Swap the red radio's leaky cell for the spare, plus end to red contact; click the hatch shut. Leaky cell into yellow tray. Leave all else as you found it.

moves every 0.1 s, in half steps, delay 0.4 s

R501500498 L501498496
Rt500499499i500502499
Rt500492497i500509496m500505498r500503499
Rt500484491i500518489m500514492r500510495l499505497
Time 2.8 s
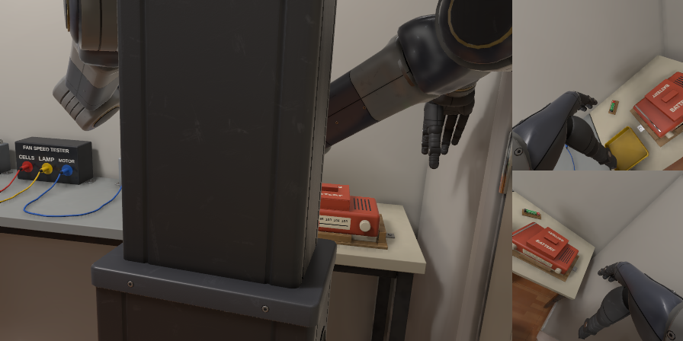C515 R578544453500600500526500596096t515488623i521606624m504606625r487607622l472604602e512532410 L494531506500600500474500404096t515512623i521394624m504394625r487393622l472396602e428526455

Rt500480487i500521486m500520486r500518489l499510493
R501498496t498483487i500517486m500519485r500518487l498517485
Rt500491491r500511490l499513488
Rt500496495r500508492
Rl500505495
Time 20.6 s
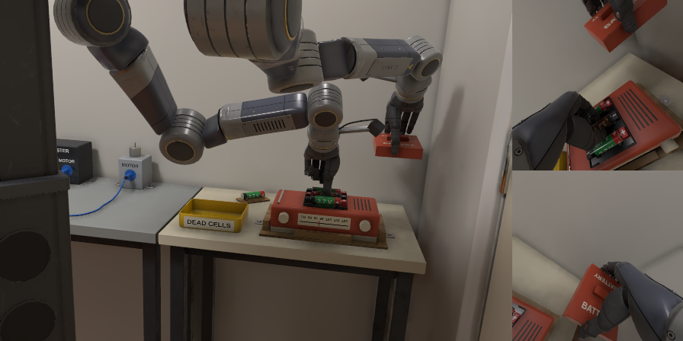C515 R580552521501600509517491598096t514489623i521613620m504612623r487612619l472603603e514507449 L542579502501600500483501401005t515467624i516439625m506456573r490460565l479461559e463549494

Lm500500497r500500497l500500498
hold
Rt499541500r501484504 Lm500500497r500499497l500499498
L499506497
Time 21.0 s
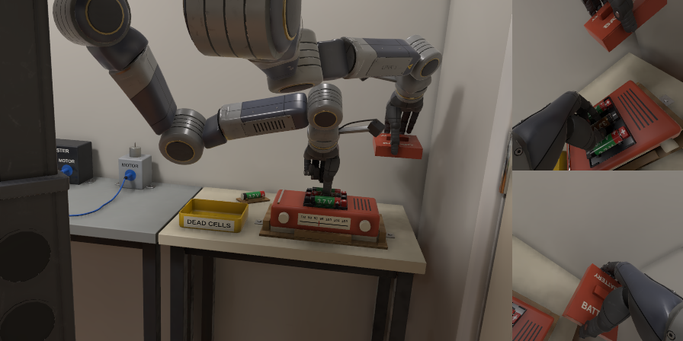C515 R580552521501600509517491598096t514489623i521613620m504612623r487612619l472603603e514507449 L542579502501600500483500401003t515466624i517440625m506456570r490460562l479460556e463549494

L499496497m500500497r500499498l500499498
L499482497
L499466497500498500500
Rt497541500i499474506 L494456498m500499498r500499499l500499499
L475452498501494498500
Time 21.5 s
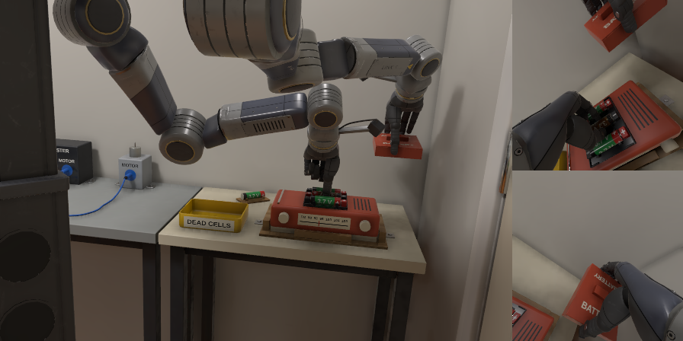C515 R580552521501600509517491598096t515489623i521613620m504612623r487612619l472603603e514507449 L542579502501600500483500401003t515466624i517440625m506456566r490459558l478459553e463549494

L455460501500492500500
L446480502500492500500r499499499
L444498502500494500500e466516505
L446502498500494500500e464530481
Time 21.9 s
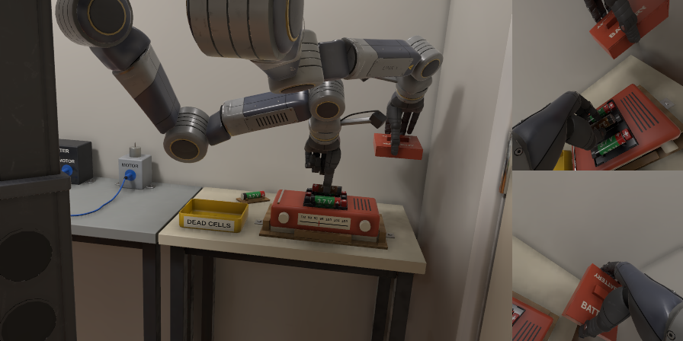C515 R581553521501600509517491598096t516489623i521613620m504612623r487611620l472603603e513507449 L542574502500600500484500401003t514466624i517440625m506456564r490459557l478459552e465548494

L437500499499494502500e459554428
Rt496541500i500474506 L417502500501492503500e448562401
L401508503502488501500t506471488e436552410
L397510504502486501500e430538433
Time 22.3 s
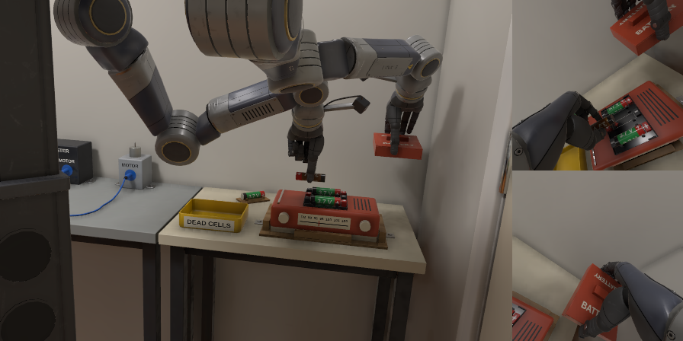C515 R580553521501600509517491598096t516489623i521613620m504612623r487611620l472603603e514507449 L531569502501600500490500401004t514466624i517440625m506455562r490458556l478458551e459550496

L399514505501488503500e426526444
L403522504499490502500
L409532504500490500500
L416538502502490501500
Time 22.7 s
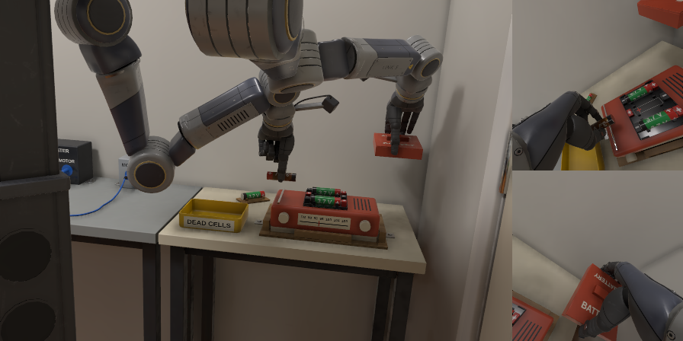C515 R580553521501600509517491598096t515489623i521613620m504612623r487611620l472603603e514507449 L513570503501600500496500400004t514466624i517440625m506455562r490457556l478458551e447562478

Rt495541500m501478502r501484504 L428534500502490501500
L448526498
L468516499500496500500
L487508500
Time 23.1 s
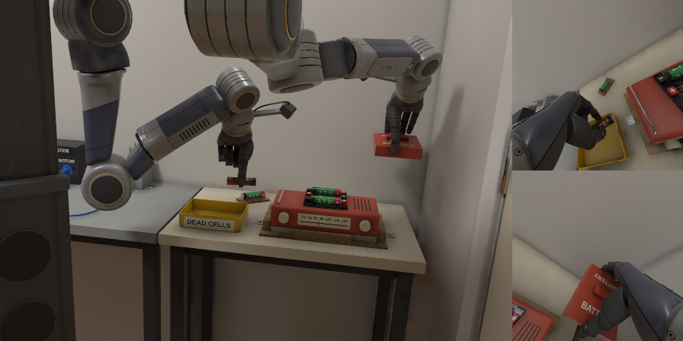C515 R580553521501600509517491598096t515489623i521613620m504612623r487611620l472603603e514507449 L492575505501600500505500400004t515466624i517440625m506455562r490457556l478458551e429567463

hold
hold
hold
L497516497502496501500
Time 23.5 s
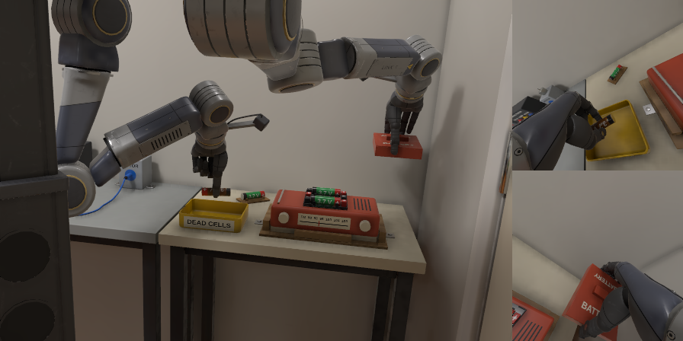C515 R580552521501600509517491598096t515489623i521612620m504612623r487611620l472603603e514507449 L480581505501600500510500400004t515466624i517440625m506455562r490457556l478458551e418566450

L497534497502492501500
L497540497500490500500
L499538497500490500500
L499534497500492500500
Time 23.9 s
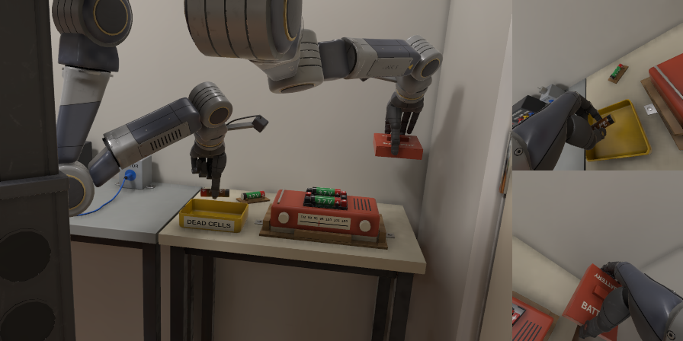C515 R580553521501600509517491598096t515489623i521612620m504612623r487611620l472603603e514507449 L480581505500600500510500401004t515466624i517440625m506455562r490457556l478458551e418565449

L499528497500496500500t506471487i504526488
L499526497500496500500
L499522497500496500500
L498512499
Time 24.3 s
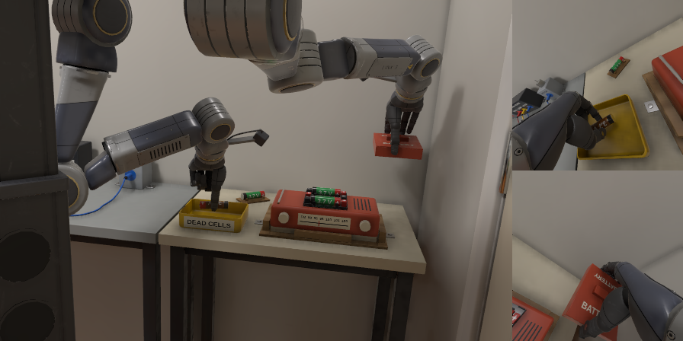C515 R580553521501600509517491598096t515489623i521612620m504612623r487611620l472603603e514507449 L479590505500600500517500401004t515466624i517440625m506455562r490457556l478458551e416565447

hold
hold
hold
Lt501485495i502513495
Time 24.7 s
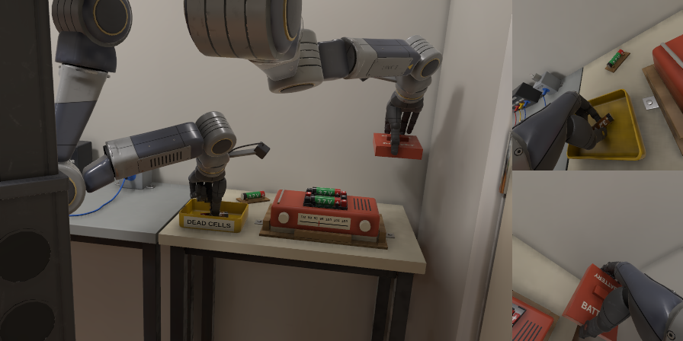C515 R580552521501600509517491598096t515489623i521612620m504612623r487611620l472603603e514507449 L479596505500600500520500402004t517466624i516440624m507455562r490457556l478458551e415564446

Lt500499500i500501500
L498500499t500501500i500499500
L499498497t500503500i500498500
Lt500504500i500497500
L501494498t500504500i500497500
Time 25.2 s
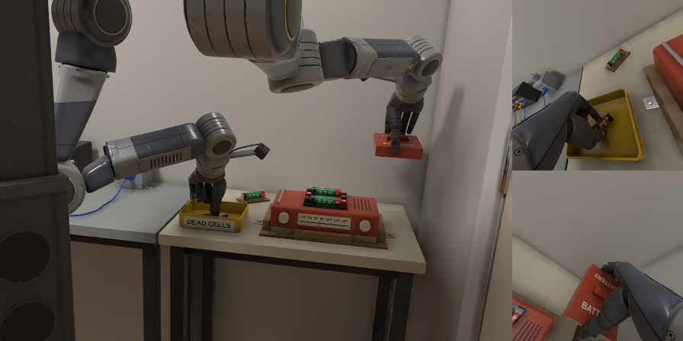C515 R580553521501600509517491598096t515489623i521612620m504612623r487611620l472603603e514507449 L479596505500600500521500402004t517466624i516439625m507455562r490457556l478458551e415564446

L499476497
L500456500500498500500t500504500i500499500m500501503r500501502l500501502
L502438505501494504500t499502500m500502507r500501504l500501503
L509428516499488508500i500499500m500501508r501503505l501502505
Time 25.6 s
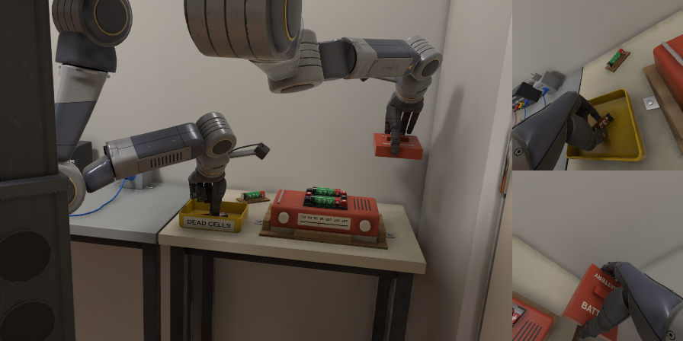C515 R580553521501600509517491598096t515489623i521612620m504612623r487611620l472603603e514507449 L479596505500600500521500402009t517470624i515436625m507455562r490457556l478458551e415564446

L523448544497484508500t499500500m500500507r500501506l501501503
L534478571497484509500t499500500m500500505r500500504l501502504
L536496585497484509500m500500502r500499503
L538502585497484508500m500500502r500500502l501501503e559482586
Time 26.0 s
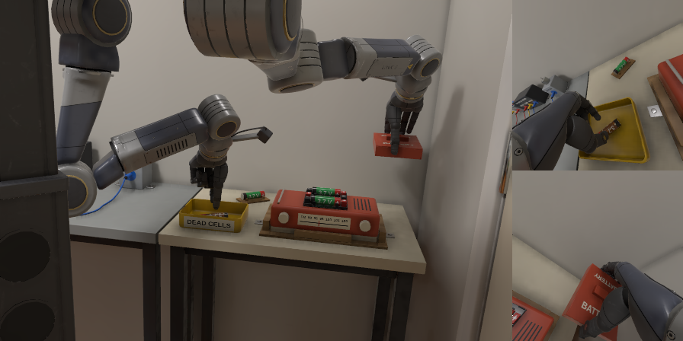C515 R580552521501600509517491598096t515489623i521612620m504612623r487611620l472603603e514507449 L479585506498600500524501403013t517473624i515434625m507457567r490459559l478459553e419566451

L538506584497486508500r500500502l500500502
L535510582497486508500
L534514578496486505500r500500501
Rm502478503r501483504 L532514571498488506500
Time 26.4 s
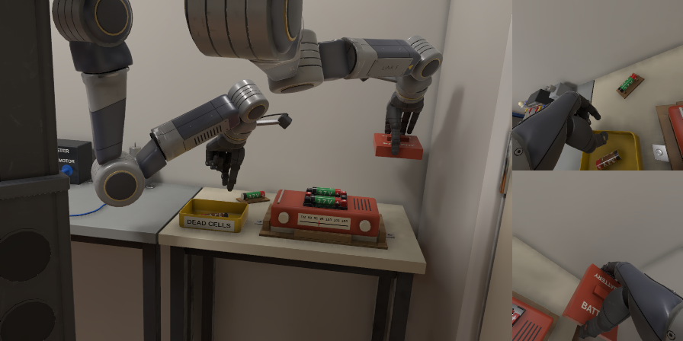C515 R581553521501600509517491598096t515489623i521612620m504612623r487611620l472603603e514507449 L488581524490599497537500407014t515474624i515433625m507457573r490459564l479461558e438565475

L526510554499492504500
L516506533499494502500
L505502515
L501500503
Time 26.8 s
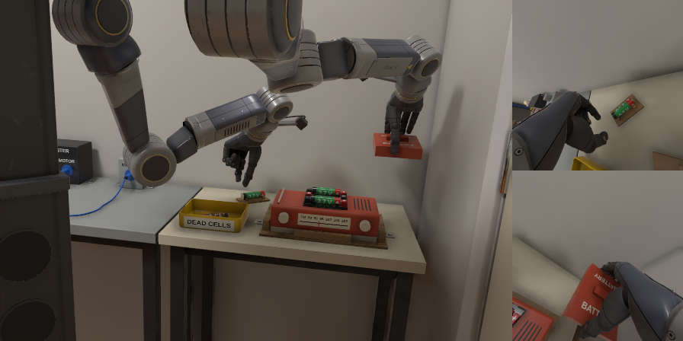C515 R580553521501600509517491598096t515489623i521612620m504612623r487611620l472603603e514507449 L495583540486599492546500411014t515474624i515433625m507457574r490459566l478461559e447560486

hold
hold
hold
L509510503
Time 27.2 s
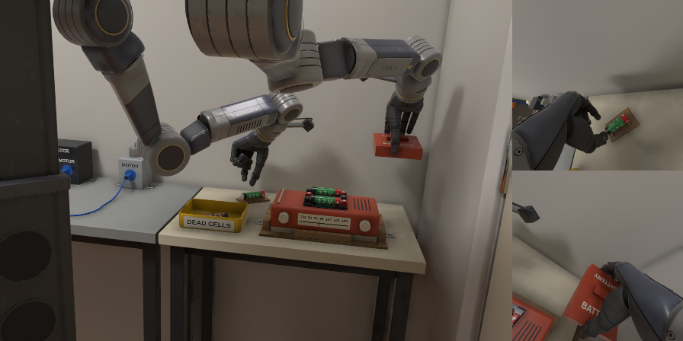C515 R580552521501600509517491598096t515489623i521612620m504612624r487611620l472603603e513507449 L498585547484598491549500413014t515474624i515433625m507457574r490460566l478461560e453555491

L519522511501504498500
L516528510
L508530503
L503528499
L501524496
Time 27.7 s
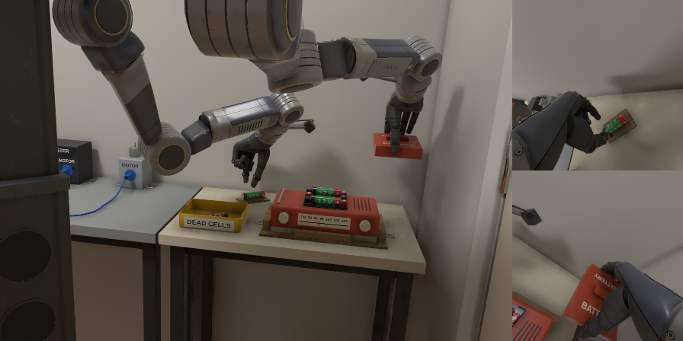C515 R580553521501600509517491598096t515489623i521612620m504612624r487611620l472603603e514507449 L500587549485598492548500412014t515474624i515433625m507457574r490460566l478461560e454555492

L499512496
L499502497
hold
hold
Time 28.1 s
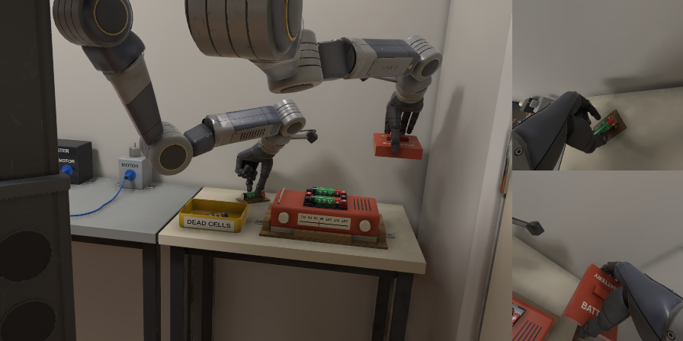C515 R580553521501600509517491598096t515489623i521612620m504612624r487611620l472603603e514507449 L502594549485599492548500412014t515474624i515433625m507457574r490460566l478461560e454555491

L499500497t500496500i500502500
Lt500495500i500503500
hold
Lt500496500i500503500
Rt497542500i500475506m501478502r501482505 Lt500496500i500503500
Lt500496500i500503500
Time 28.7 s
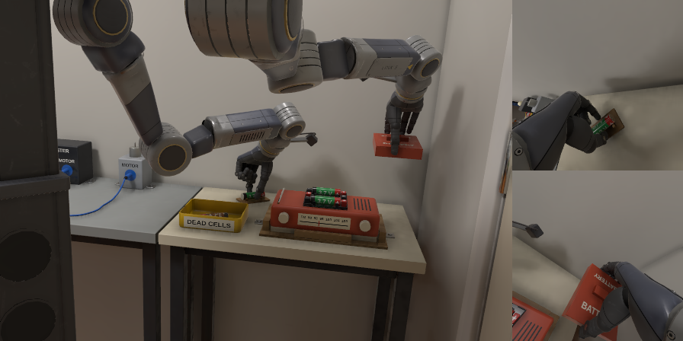C515 R580553521501600509517491598096t515489623i521612620m504612624r487611620l472603603e514507449 L501595549485599492548500412012t515472624i516434625m507457574r490460566l478461560e454555491

Lt499501500i500504500
L499496497t500491497i501508498r500500499l501500499
Rr501480505 L499484497502502501500t502480492i503518493m500500497r500500497l501500497
L501470496502506501500t503471488i504524489
L505466491500524500500t503473489m500500497r500500497
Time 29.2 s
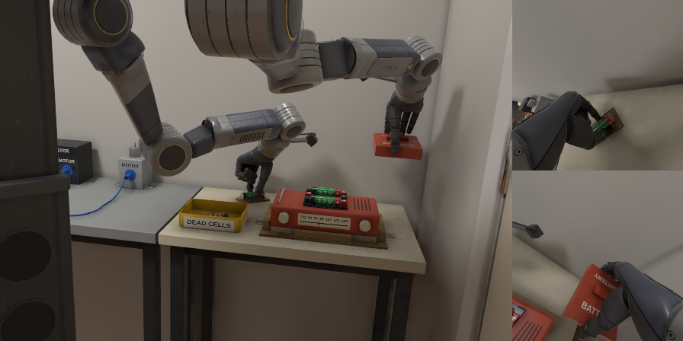C515 R580553521501600509517491598096t515489623i521612620m504612624r488611620l472603603e514507449 L502595549485599492548500412006t516468625i516437625m507457574r490460566l478461560e454555491

L510468484500542500500i502525489m500500497r500500497l501500498
L514468479500554500500t508476490i494524488m500500497l501499498
L517466476500562500500t513479491i495525487m500500497r500500497l501499498e467514492
L518470474498564499500t509480491i502521490m500500497r500500497l500500498
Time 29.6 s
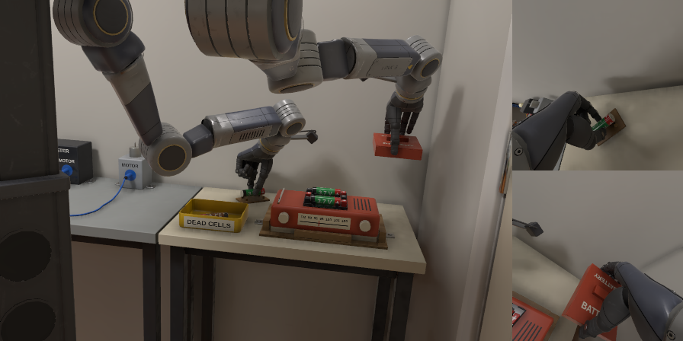C515 R580553521501600509517491598096t515489623i521612620m504611624r488611620l472603603e514507449 L502591549485599493544501410001t514465623i523440625m507456571r490460563l479461557e452556491

L518476474498562499500t507484493i502515493m500500497l500500498
L520478473500560500500t504506504i498491504m499500507r500500506l500501505
L513486481500538500500t505504504i499494504r500500507
L503494492500514500500t505502503i499496503
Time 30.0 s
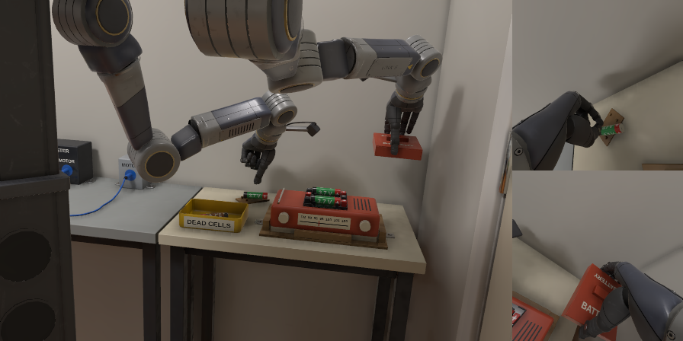C515 R580553521501600509517491598096t515488623i521612620m504611624r488611620l472603603e514507449 L505584545483599500502500400000t511455620i518450621m507456568r490460560l479460555e445559488

Lt502498501i500501501l500500502
Li501504500
L499498497500500500500i500505500
L499498497501496498500t500508500i499496500
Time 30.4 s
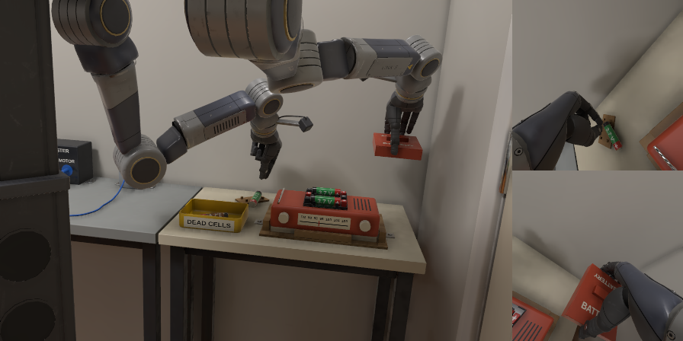C515 R580552521501600509517491598096t515488623i521612620m504611624r488611620l472603603e514507449 L508580541484599505467499405000t514459624i516444625m506457573r490460565l479461558e441561486

L496500499503482497500t501516500i499487499
L494504498505466493500i499487499
L492506499504452489500t500510500
L490508499507440487500
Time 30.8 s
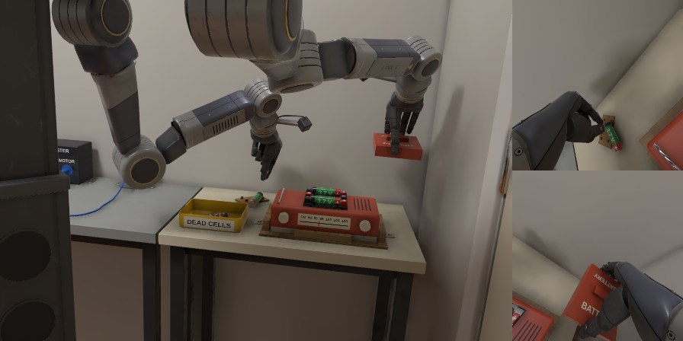C515 R580553521501600509517491598096t515488623i521612620m504611624r488611620l472603603e514507449 L508580541484599505467500406000t514458625i516446626m506456574r490460566l479461559e441561485

L490508499507436486500
L490506499507436486500
L489508500507436487500
L489508500507436487500
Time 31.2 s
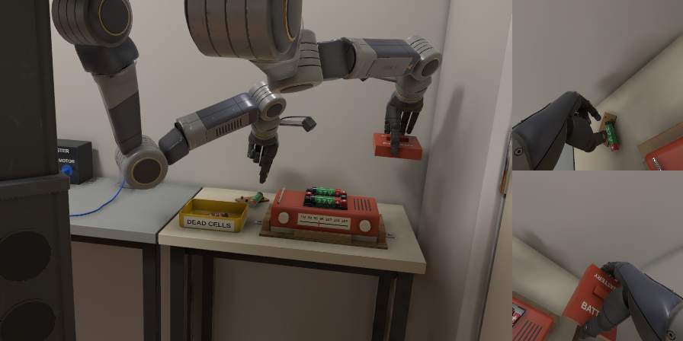C515 R580553521501600509517491598096t515488623i521612620m504611624r488611620l472603603e514507449 L507582541489599504496503400013t515473624i515434625m506456574r490460566l479461559e444561485

L490508499507434486500
L491508497507434486500
L492508497507436486500
L492508497507442487500
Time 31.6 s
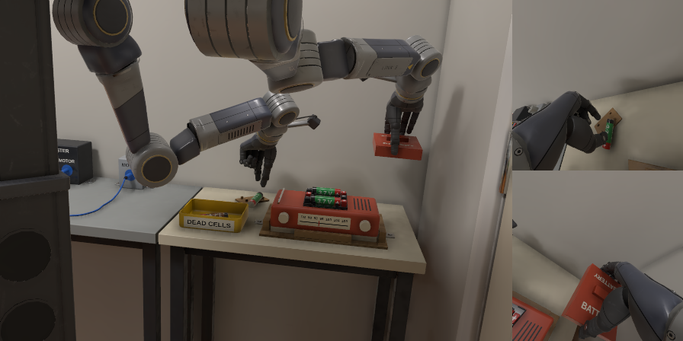C515 R580553521501600509517491598096t515488623i521612620m504611624r488611620l472603603e514507449 L505584542497600506545506411014t515474624i515433625m506456574r490460566l479461559e450559485

L494508498504454489500
L494510498503468492500
L496520499501484496500
L496530499
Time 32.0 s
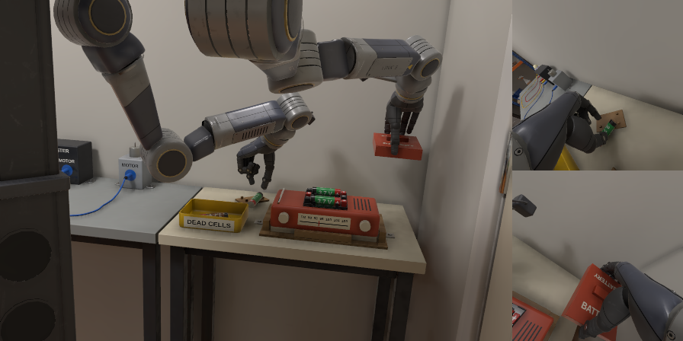C515 R580553521501600509517491598096t515488623i521612620m504611624r488611620l472603603e514507449 L504586542503599511579504439014t515474624i515433625m506456574r490460566l479461559e456557486

L496532499
L498526499
L499512497
Le497498508
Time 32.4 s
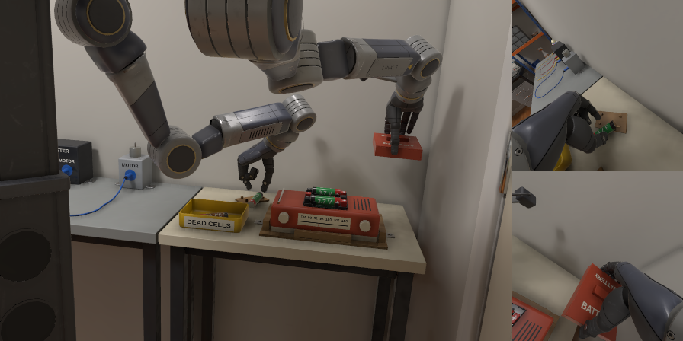C515 R580553521501600509517491598096t515488623i521612620m504611624r488611620l472603603e514507449 L503589542506599514592500461014t515474624i515433625m506456574r490460566l479461559e459555486

hold
hold
L501500498t500493500i500504500
hold
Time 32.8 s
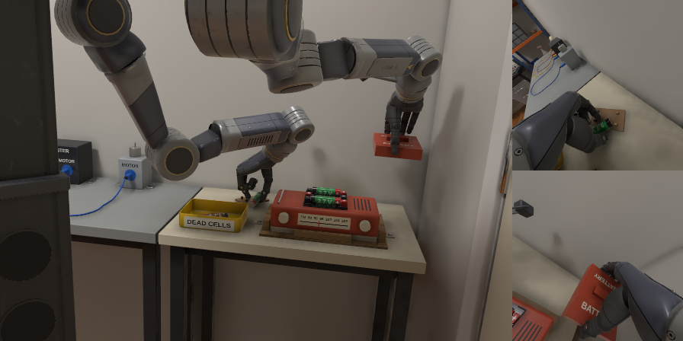C515 R580553521501600509517491598096t515488623i521612620m504611624r488611620l472603603e514507449 L503595542506599514592500461014t515474624i515433625m506456574r490460566l479461559e458556485

Li500504500
Lt500495500i500504500
Lt500500499i500505500
Lt500496499i500504499
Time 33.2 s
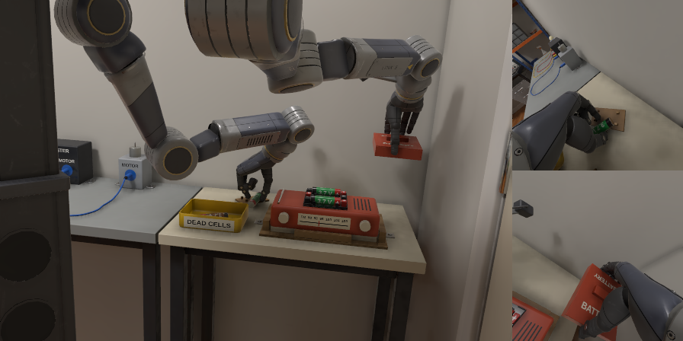C515 R580553521501600509517491598096t515488623i521612620m504611624r488611620l472603603e514507449 L503595542506599514592500461013t515473625i515434625m506456574r490460566l479461559e458556486

Lt502485495i502514495m500500498r500500498l500499498
L498498499499500502500t503474490i504522490m501500497r500500497l501500497
L500486500487500506500t504471488i505525489
L504468499475504510500m500500497r500500497l501500497
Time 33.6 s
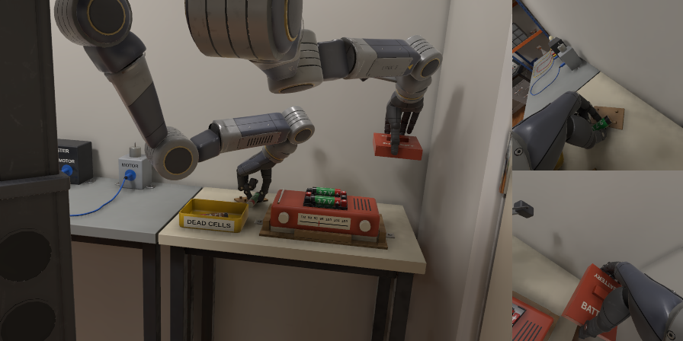C515 R580553521501600509517491598096t515488623i521612620m504611624r488611620l472603603e514507449 L503595542506599514592500461006t515468625i515437626m506456574r490460566l479461559e458556486

L515446486480524510500m500500497r500500497e539486484
L525432466490544505500m500500497l500500498e534506444
Rt497542501m500478503 L531432449497558503500m500500497r500500497l500500498e513514445
L538436441502564501500
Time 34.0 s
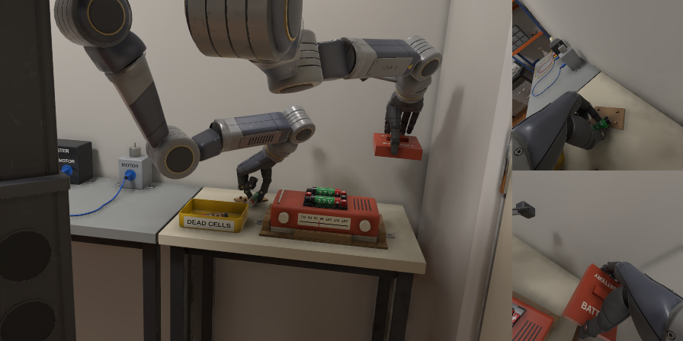C515 R580553521501600509517491598096t515488623i521612620m504611624r488611620l472603603e514507449 L503594542504599510592500461003t515466624i516440625m507456572r490460563l479461557e459555487

L546444436502566501500m500500497r500499497l500499498
L552452429500568500500
L554464426500568500500m500500497l500499498
L554476426500566500500m500500497r499499499
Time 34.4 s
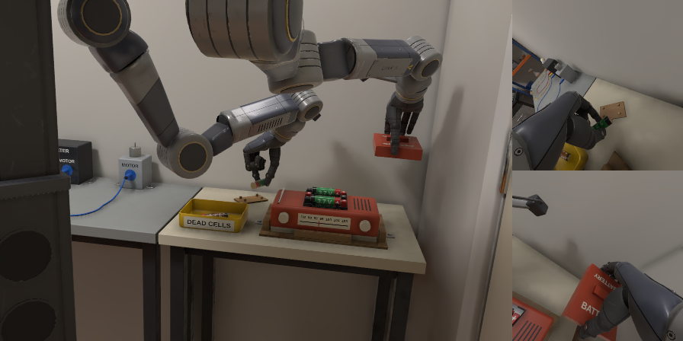C515 R581553521501600509517491598096t515488623i521612620m504611624r488611620l472603603e513507449 L508581536500600499576500436003t515466624i516440625m507456568r491460560l479461554e465555480

L554482426500564500500
L551486427500560500500
L541490443500548500500m500499499r500499499l500499499
L528494461498532499500
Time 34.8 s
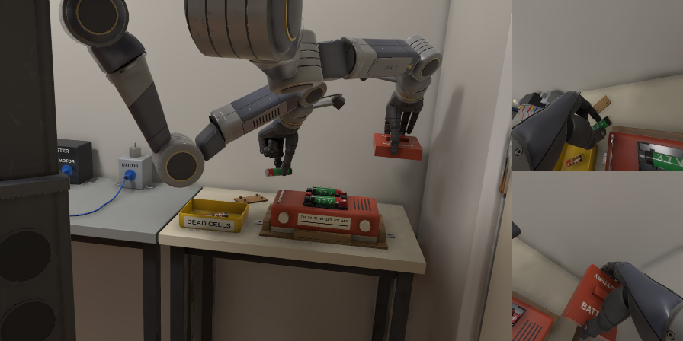C515 R580553521501600509517491598096t515487623i521611621m504611624r487610621l472603603e514507449 L520570519500600500528500404003t515466624i516440625m507456565r491459557l479460552e462558474

L513496481498516499500
hold
L498498499
hold
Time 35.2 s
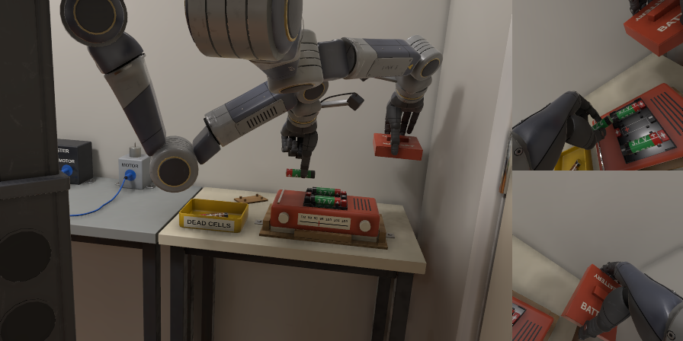C515 R580552521501600509517491598096t515487622i521611621m504610624r487610621l472603603e514507449 L530567506500600501491501400003t515466624i516440625m507456563r490458557l478459551e461558473

hold
hold
L519508494
L541518491
L551522488500502500500
